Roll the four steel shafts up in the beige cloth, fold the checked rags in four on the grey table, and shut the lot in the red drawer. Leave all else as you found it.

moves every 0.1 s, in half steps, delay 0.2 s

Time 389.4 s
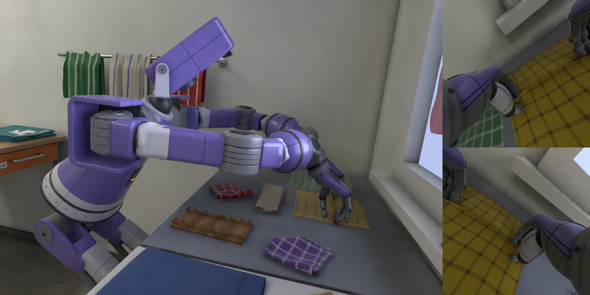C513 R596595452500600500596500472017t515529625i521562626m504561625r487562621e518541406 L610595495500600500404500528019t515471625i521438625m504437625r488439622e532537553

Rt500505500i500494500m500495500r500495500 Lt500494500i500505500m500504500r500506500
Rt501506500i500494500m500494500r500495500 Lt500494500i500506500m500504500r500506500
Rt500507499i500493499m500494499r500495500 Lt500493500i500506500m500504501r500506500
Rt500507499i500493498m500494499r500495500 Lt500493499i500506499m500504500r500506500
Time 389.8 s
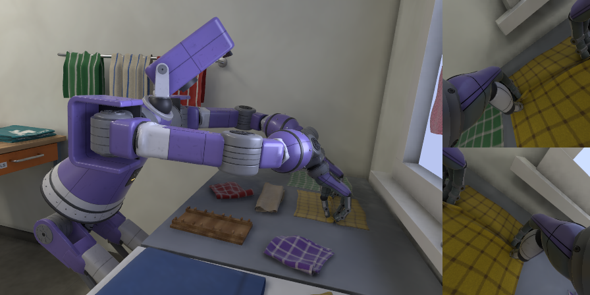C513 R597595452500600500596500472005t515535625i521555626m504555626r487556622e518541406 L610595495500600500404500528008t515466625i521444626m504442625r488445622e532537553

Rt500502499i500494498m500494499r500495500 Lt500492500i500507499m500505500r500505500
Rt501508497m500499499r500495500 Lt500491499m500506500
Rt502520493i498489496m501496498 Lt500496499i500502500
Rt503529488i498484493m501494496 Lt500495498i499503499
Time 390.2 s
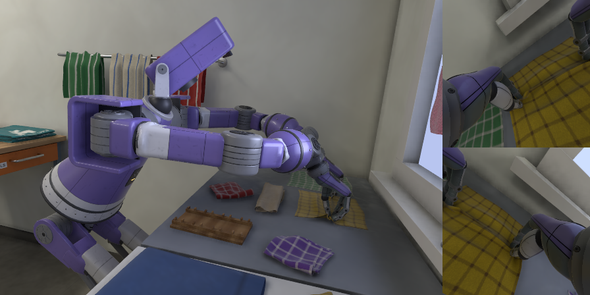C513 R597595452500600500596500472000t515536625i522551626m504550626r487549622e518541406 L610595495500600499404500528000t515462626i522447626m504447626r488452622e532537553

R500508500t504530487i498482492m501493496 Lt501483494i499510496m500503497
Lt502472490i498516494m500506496
Rt505529487 Lt503465484i498520491m501508495
Lt503466485
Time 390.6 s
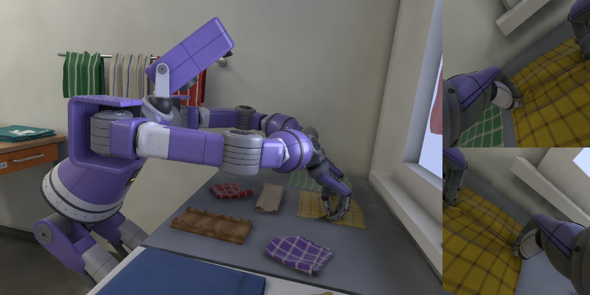C513 R597595452500600500596500472000t514540624i519552626m504550625r487547622e518541406 L610595495500600500404500528000t515461626i522448626m504450625r488453622e532537553

hold
hold
hold
hold
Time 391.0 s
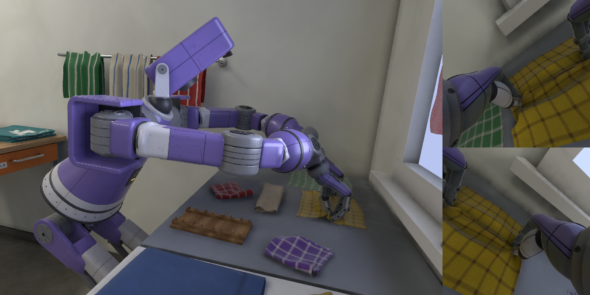C513 R597595452500600500596500472000t514540624i520552626m505551625r487547622e518541406 L610595495500600499404500528000t515459626i520447626m505449626r488453622e532537553

R499506499 L500506503
R499502499 L500500503
R500494500 L500494503
R500486500 L500484503
R500474500 L501472501
R500466497 L500466500
R501456499 L501458501
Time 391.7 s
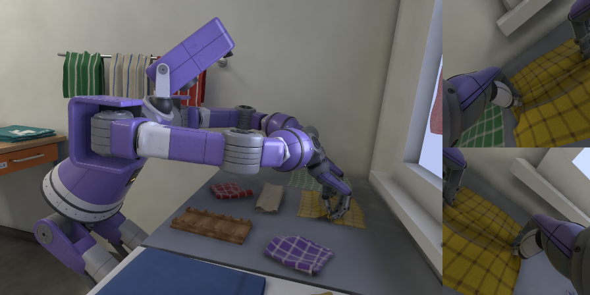C513 R597593452500600500596500472000t514540624i520552626m505551625r487547622e518540406 L610593495500600500404500528000t515459626i520447626m505449626r488453622e532536554

R503454497 L503454500
R504452499 L506450500
R507450496 L507450498
R510448496 L510450498
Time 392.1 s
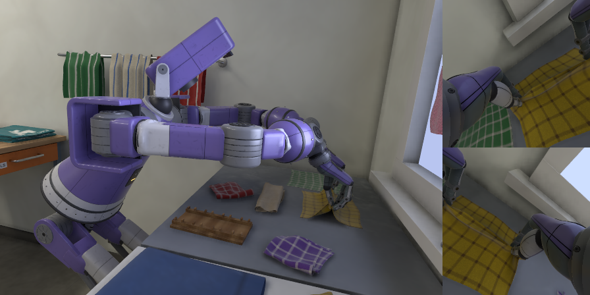C513 R597584452500600500596500472000t514540624i520552626m505551625r487547622e518535406 L610584495500600500404500528000t515459626i520447626m505449626r488453622e532533553

R514450494 L513450498e503472489
R518454493 L518454498e507472481
R524458493 L524458495e508478477
R525470491 L525470494e511490474
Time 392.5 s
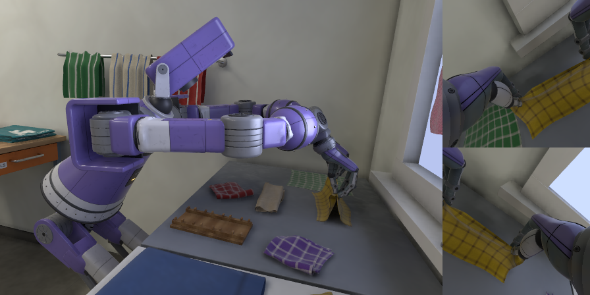C513 R599574451500600500596500472000t514540624i520552626m505551625r487547622e518529408 L612574494500600500404500528000t515459626i520447626m505449626r488453622e533528551

R528480491 L528480494
R525488491 L525488494
R522492491 L521494495
R517496494 L514496497
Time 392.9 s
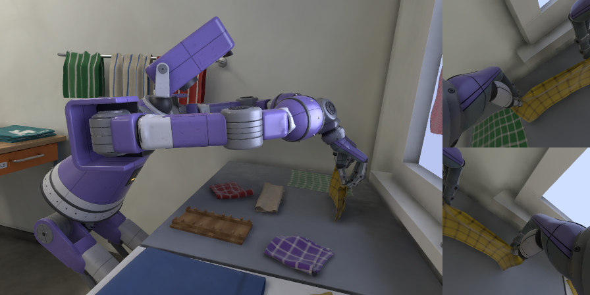C513 R605568449500600500596500472000t514540624i520552626m505551625r487547622e519527414 L618568493500600500404500528000t515459626i520447626m505449626r488453622e535526545

R511498497 L508498500
L504500501
hold
hold
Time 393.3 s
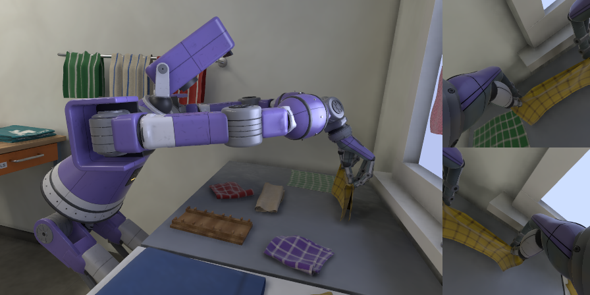C513 R608567449500600500596500472000t514540624i520552626m505551625r487547622e519527417 L620567492500600500404500528000t515459626i521447626m505449626r488453622e536526543

hold
hold
hold
hold
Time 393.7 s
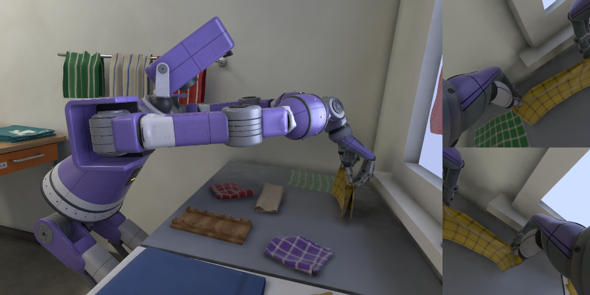C513 R608567449500600500596500472000t514540624i520552626m505551625r487547622e519527417 L620567492500600500404500528000t515459626i520447626m505449626r488453622e536526543

hold
hold
hold
R496502499 L499500501
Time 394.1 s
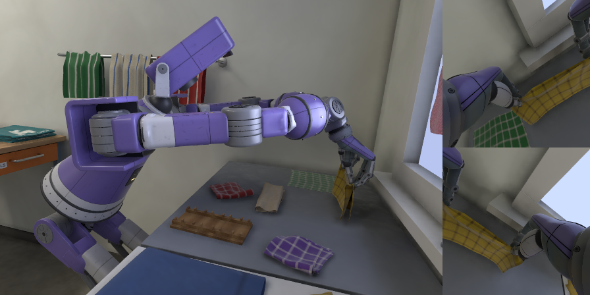C513 R608567449500600500596500472000t514540624i520552626m505551625r487547622e519527417 L620567492500600500404500528000t515459626i520447626m505449626r488453622e536526543

R492504500 L494502503
R487504502 L487504504
R483506503 L480508506
R475510506 L473510510
R468514508 L468512510
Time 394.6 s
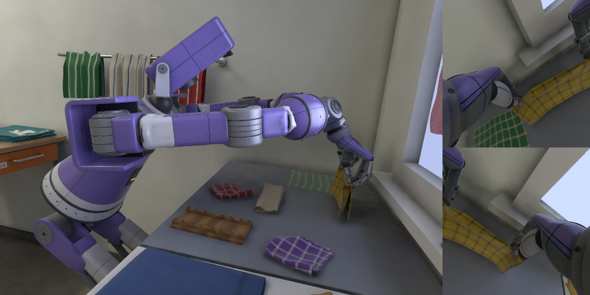C513 R606567449500600500596500472000t514540624i520552626m505551625r487547622e519527414 L619567493500600500404500528000t515459626i520447626m505449626r488453622e535526545

R463518509 L465516511
R465522508 L463522512
R465528508 L466528512
R468532508 L468530510
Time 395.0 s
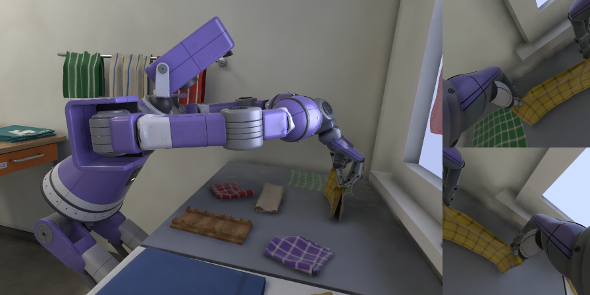C513 R599570451500600500596500472000t514540624i520552626m505551625r487547622e518528407 L612570494500600500404500528000t515459626i520447626m505449626r488453622e532528552

R470532508 L470532510
R472534506 L472534509
R472534506 L472536509e486508523
R472534506 L470534510e485502521
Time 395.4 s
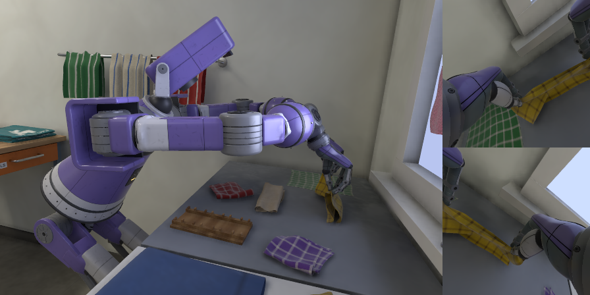C513 R593576453500600500596500472000t514540624i520552626m505551625r487547622e517531403 L606576496500600500404500528000t515459626i520447626m505449626r488453622e529530558

R470532508 L469532512e485506521
R469526509 L469528509
R465536508 L465536511
R468530508 L468530510
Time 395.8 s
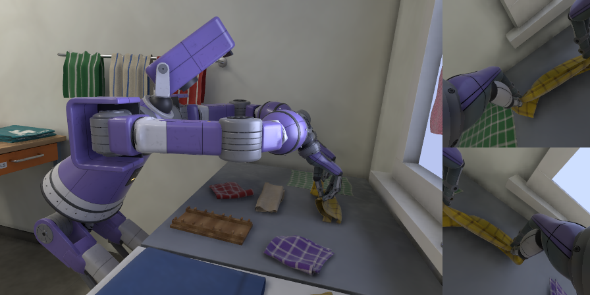C513 R587582455500600500596500472000t514540624i520552626m505551625r487547622e517533400 L600582498500600500404500528000t515459626i521447626m505449626r488453622e526531562

R468530508 L466530512
R468528508 L466528512
R468526508 L468526510
R470522508 L469524509
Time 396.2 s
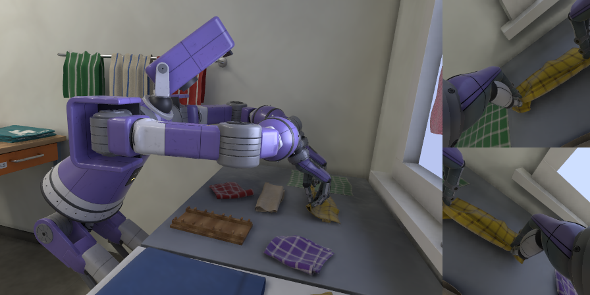C513 R581588456500600500596500472000t514540624i520552626m505551625r487547622e516536398 L593588500500600500404500528000t515459626i521447626m505449626r488453622e522534567

R475518506 L473518508
R477514506 L478514509
R483510503 L485510505
R490506502 L490508504
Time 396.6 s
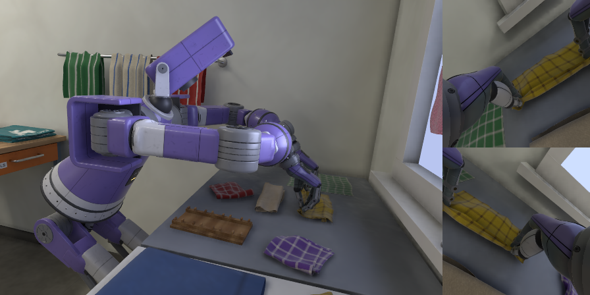C513 R575593458500600500596500472000t514540624i520552626m505551625r487547622e516538397 L588592502500600500404500528000t515459626i521447626m505449626r488453622e519535570

hold
L497502503
L499502501
hold
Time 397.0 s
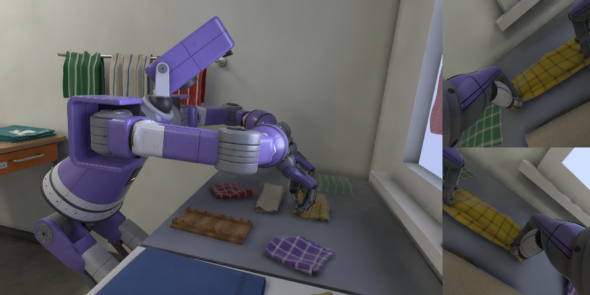C513 R573593459500600500596500472000t514540624i520552626m505551625r487547622e516538397 L586593502500600500404500528000t515459626i521447626m505449626r488453622e519536571

R499502499
R497502500 L499502501
R496502501 L496502501
R493500502 L492500503
R489500503 L487500504
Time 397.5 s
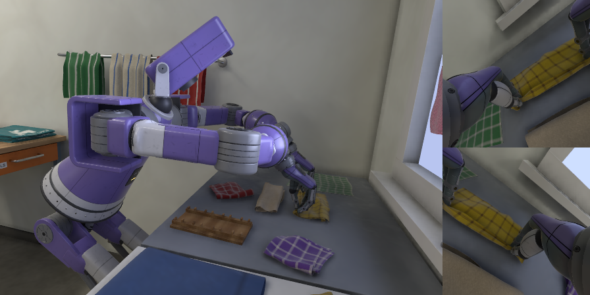C513 R573594459500600500596500472000t514540624i520552626m505551625r487547622e516538397 L586593502500600500404500528000t515459626i521447626m505449626r488453622e519536571

R486500503 L485500505
R483500503 L483502506
R484500502 L483502506
R486500503 L486500506
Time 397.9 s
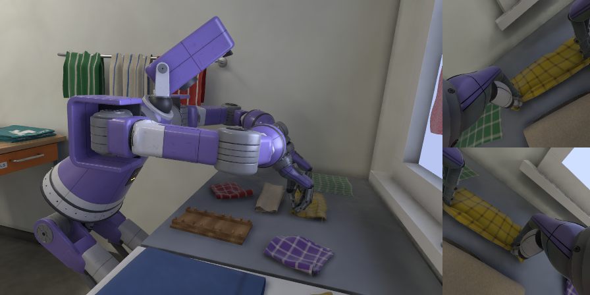C513 R570594459500600500596500472000t514540624i520552626m505551625r487547622e516538397 L583593503500600500404500528000t515459626i521447626m505449626r488453622e517536572

R490500502 L490500504
hold
R497502500 L497502503
hold
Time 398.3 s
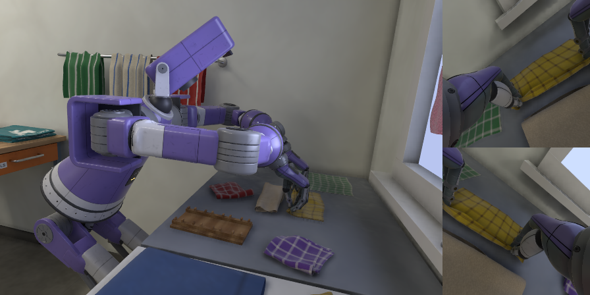C513 R568593460500600500596500472000t514540624i520552626m505551625r487547622e516538396 L581593504500600500404500528000t515459626i521447626m505449626r488453622e515536574

hold
R501500499
Rt504528487 Lt504468485i499520491
Rt503518491i500489495m500498497r500505500 Lt502478490i500512495m499503497r499495500
Rt501500498i501504499m499508500r500510500 Lt501498497i500498498m499492499r499488500
Rt501488500i500513500m499514500r500518500 Lt500513499i500488500m500486500r499481500
Rt500485501i500515500m499515501r500513500 L500500500t499516499i499485500m500485501r500483501
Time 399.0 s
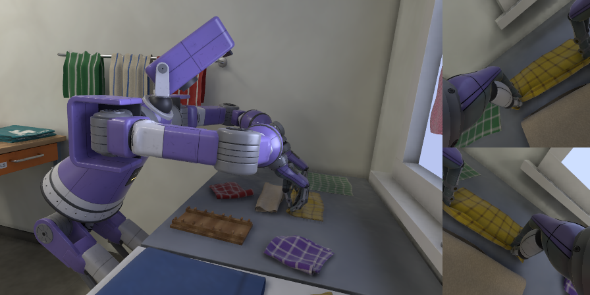C513 R568594460500600500596500472000t515540624i521553626m505552625r487549622e516538396 L581593504500600500404500528000t515459625i522446626m504448625r487451622e515536574

Rt500486501i500512499r501508500 Lt500516501i500488500r501492500
Rt500494500i500505499m500504500r500505500 Lt500507500i500495499m500496500r501497499
Rt500499500i500501500r500504500 Lt500501500i500500499
hold
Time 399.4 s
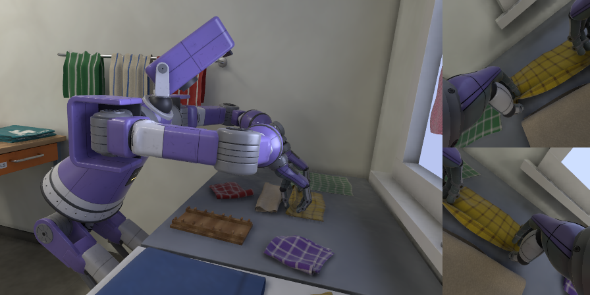C513 R568594460500600500596500472026t515526624i521567625m504568625r488565622e516538396 L581593504500600500404500528027t515474624i521432626m504433625r487433622e515536574

hold
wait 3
R499498501 L500498500501500501500
R497496500501500504500 L499498501501500504500
R496494501503500508500 L497496500503500508500
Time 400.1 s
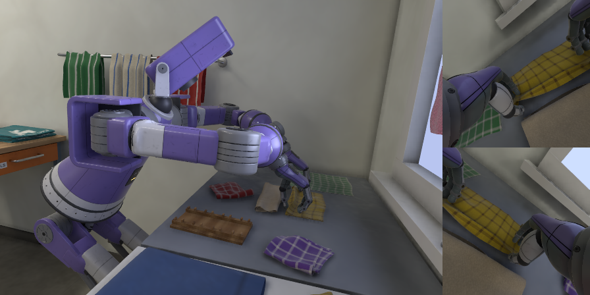C513 R568594460500600500596500472026t515526624i521568625m504568625r487568622e516538396 L581593504500600500404500528026t515474624i521433625m504432625r488432621e515536574

R496494501503500511500 L496494501503500511500
R494492503503500514500 L493492502504500513500
R494492500503500514500 L493492502503500514500
R494492500505502515500 L493492502505500515500
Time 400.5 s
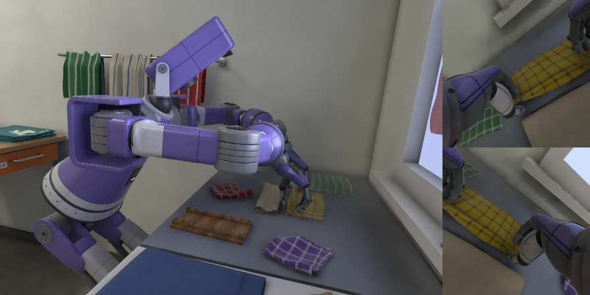C513 R567593460494600502596507472026t515526624i521568625m504568625r487568622e516537397 L580592504494600502404493528026t515474624i521433625m504432625r488432621e517535572

R493492502505500515500 L496490501505500515500e513482487
R494492503504500513500 L496492501503500514500e511484488
R494492503504500513500 L493492502504500513500
R496494501503500511500 L494496503504500510500
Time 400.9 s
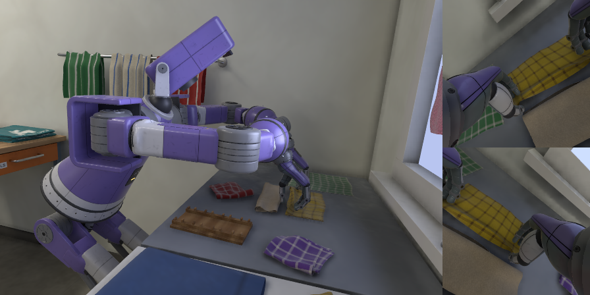C513 R565591461483598505595518472026t515526624i521568625m504568625r487568622e516537397 L578590505483598505406483528026t515474624i521433625m504432625r488432621e519532570

L497494500502500507500
R497498500500500503500
hold
R500500500
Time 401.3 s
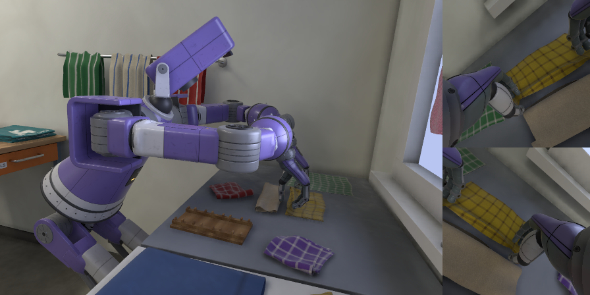C513 R564590461477597507593524473026t515526624i521568625m504568625r487568622e516537397 L577589505477597506407476527026t515474624i521433625m504432625r488432621e520532569

hold
Rt500497500i500503500m500503500r500503500 Lt500503500i500497500m500497500r500496500
R500498500t500491500i500508500m500508500r500509500 L500498500500502500500t500508500i500492500m500492500r500492500
R500494497t500491500i500509500m500508500 L501496499500504497500m500493500
R500486494500500497500i500506500m500506500 L506490497500508497500
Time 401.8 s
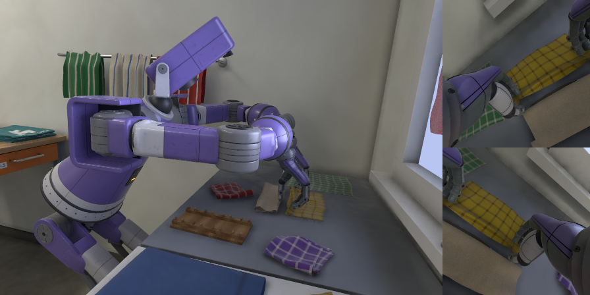C513 R564590461477597507593524473033t515523624i521571626m504571625r487572622e516537397 L577589505477597507407476528033t515477624i521429625m504429625r487429621e520532569

R498482490499500496500 L507486496499512496500
R497478489498500493500 L508482494499516496500
R497474486498500493500 L508480491497520494500
R497474483 L510480487497524494500
